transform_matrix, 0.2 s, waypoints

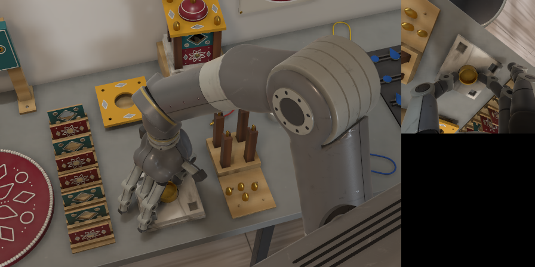R 474 92 872, -2 3 -100, -28 96 3, 40, tips 0 -32 175, 30 95 176, 0 31 178, -30 95 176. Base. Camera -81 334 1931, 50 -29 -82, -49 -87 1
matrix: -0.960 -0.279 -0.023 0.474 -0.280 0.960 0.026 0.092 0.015 0.032 -0.999 0.872; gripper: 0.040; thumb: 0.000 -0.032 0.175; index: 0.030 0.095 0.176; middle: 0.000 0.031 0.178; ring: -0.030 0.095 0.176
base: 0.000 0.000 0.000

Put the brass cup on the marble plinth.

matrix: -0.960 -0.279 -0.024 0.474 -0.280 0.960 0.028 0.092 0.015 0.033 -0.999 0.871; gripper: 0.046; thumb: 0.000 -0.037 0.175; middle: 0.000 0.034 0.178
